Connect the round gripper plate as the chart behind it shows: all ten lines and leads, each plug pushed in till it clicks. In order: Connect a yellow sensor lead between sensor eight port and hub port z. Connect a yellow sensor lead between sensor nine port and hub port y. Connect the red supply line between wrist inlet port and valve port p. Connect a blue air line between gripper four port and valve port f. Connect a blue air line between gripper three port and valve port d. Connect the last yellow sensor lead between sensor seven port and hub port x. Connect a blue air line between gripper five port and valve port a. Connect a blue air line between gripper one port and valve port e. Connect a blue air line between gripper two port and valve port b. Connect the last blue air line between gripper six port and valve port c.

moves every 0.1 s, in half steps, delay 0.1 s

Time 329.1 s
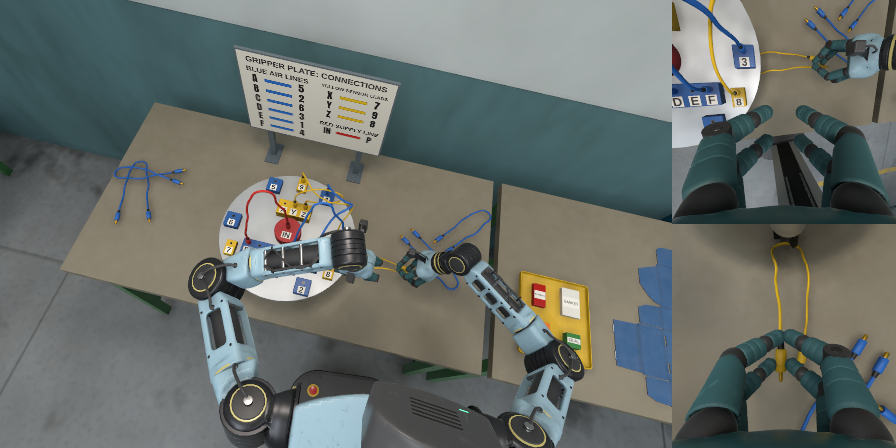C565 R571770332454587518534499594000t518494631i519507631m481509631r481484631e643720260 L532720319522596515594483472023t519520631i519481631m481480631r481520631e452702302

R465508435499554502500
R461512440499554502500
R461516444499552502500
R462522452499548502500
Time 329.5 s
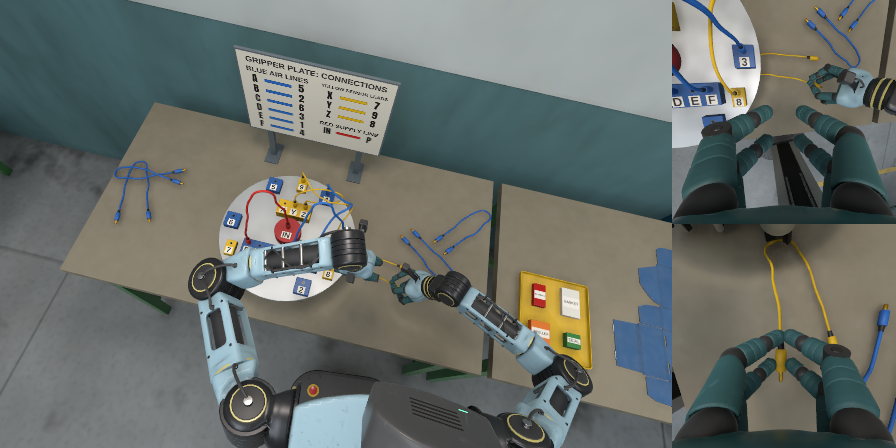C565 R566772321462587531563500578000t518494631i519507631m481509631r481484631e644724254 L532720319522596515595483472023t519520631i519481631m481480631r481520631e452702302

R466526458500542500500
R474534470500530500500e480530491
R484540482502520501500t500502499e484522492
R491542492
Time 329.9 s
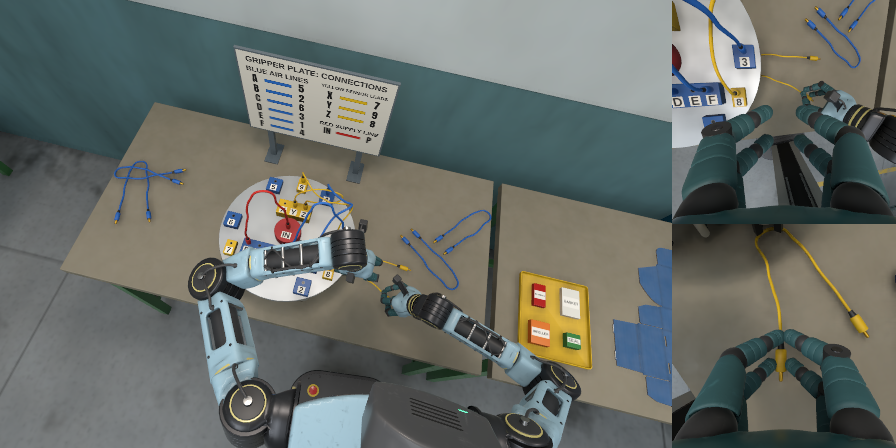C565 R560777315470587539579500561000t518494631i519507631m481509631r481484631e641730251 L532720319522596515595483472023t519520631i519481631m481480631r481520631e452702302

R498538496500504500500
R499524497
hold
hold
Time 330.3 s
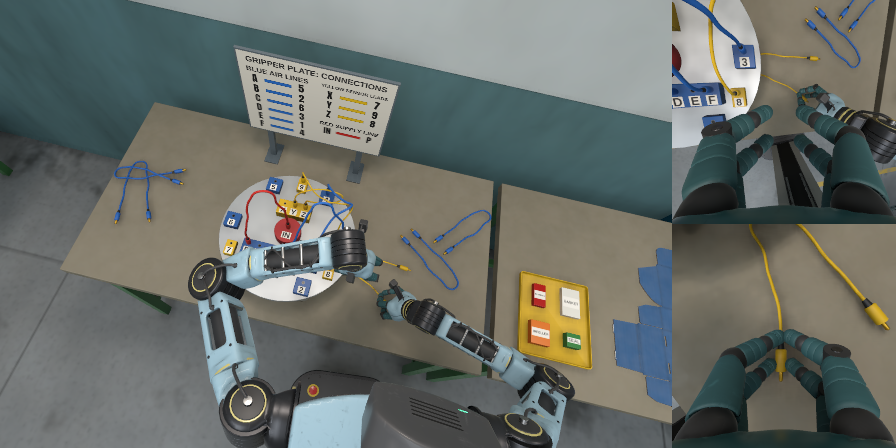C565 R560783315471587540581500559000t518494631i519507631m481509631r481484631e640731250 L532720319522596515595483472023t519520631i519481631m481480631r481520631e452702302

hold
Ri500497498 Le497494501
Le484466502
Le473434501
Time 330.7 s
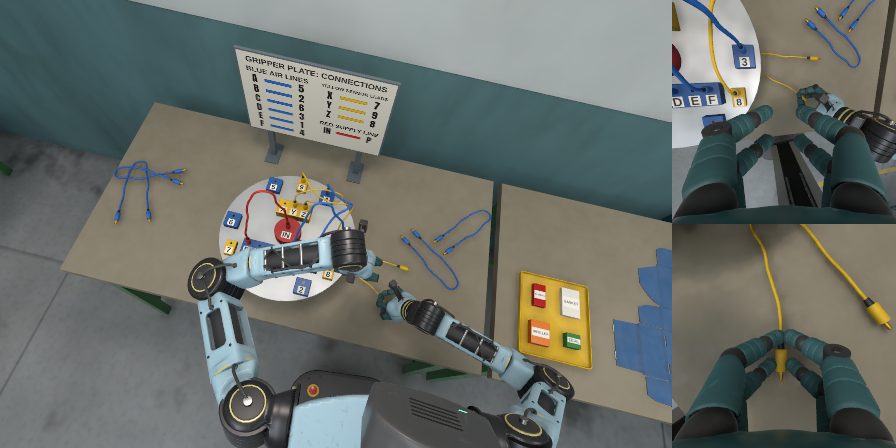C565 R560783315471587540581500559000t518494631i519507631m481509631r481484631e640731250 L532721319522596515595483472023t519520631i519481631m481480631r481520631e451700302

Rt500501499 Le470418499
Le470410494
Re498498499 Le475410490
Rt500502499 Le480408487
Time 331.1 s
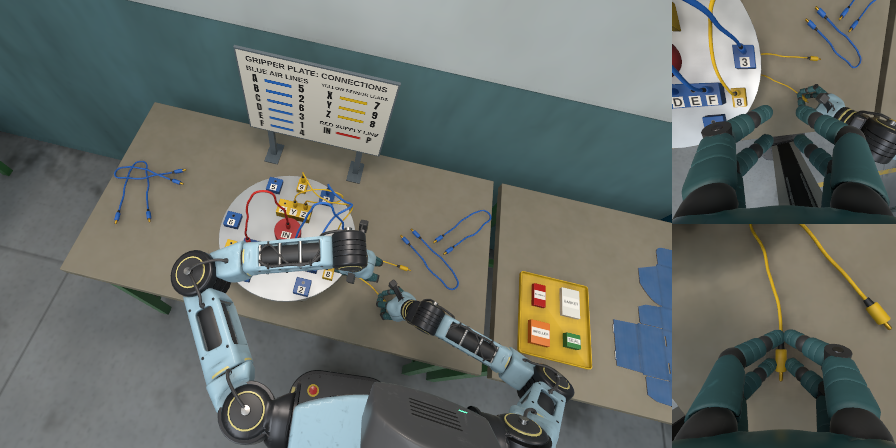C565 R560783315471587540581500559000t518494630i519507630m481509631r481484631e639731250 L532721319522596516595483472023t519520631i519481631m481480631r481520631e446685302

Rt500501499m500494498 L499500497e487422487
R501502498t500496500i500502500m500499499r500504499 L501504496500496500500e498448492
Rt500489501i500510501m500507500r500499500 L502510494501492503500e506476499
R501504498t500486501i500514501m500511500r500497500 L506516492499490504500
